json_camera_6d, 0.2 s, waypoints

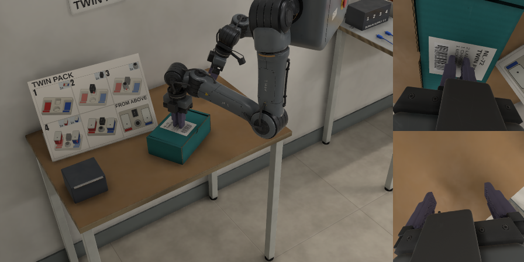R 61 -221 2094, -32 73 60, 11 -61 79, 94. L -64 -29 1847, 2 78 63, -88 -29 39, 14. Base. Camera 1203, -5 -79 -62
{"right": {"position": [0.061, -0.221, 2.094], "rotation": [-0.940, -0.321, -0.118, 0.108, -0.605, 0.789], "gripper": 0.094}, "left": {"position": [-0.064, -0.029, 1.847], "rotation": [-0.483, 0.558, -0.675, -0.875, -0.290, 0.388], "gripper": 0.014}, "base": [0.000, 0.000, 0.000]}

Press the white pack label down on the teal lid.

{"right": {"position": [0.061, -0.221, 2.094], "rotation": [-0.940, -0.321, -0.118, 0.108, -0.605, 0.789], "gripper": 0.094}, "left": {"position": [-0.064, -0.027, 1.848], "rotation": [-0.485, 0.556, -0.675, -0.874, -0.291, 0.389], "gripper": 0.054}, "base": [0.000, 0.000, 0.000]}
